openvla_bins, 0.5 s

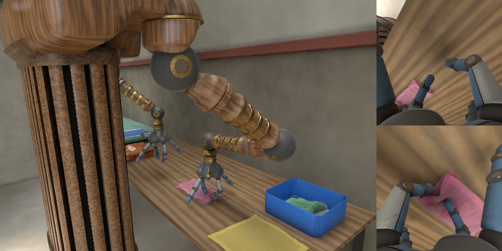R 114 349 1269, 3 97 22, -58 -16 80, 44, tips 0 -32 179, 142 0 161, 0 32 179, -146 0 157. L -171 201 1542, 3 98 21, -52 -17 84, 44, tips 0 32 179, 146 0 157, 0 -32 179, -144 0 159. Base. Camera 649, -4 -98 -22

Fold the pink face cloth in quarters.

129 127 123 128 128 128 75 128 122 128 128 128 128 128 133 128 128 128 128 128 128 128 128 128 128 57 128 128 128 128 128 128 128 128 128 128 128 128 128 128 128
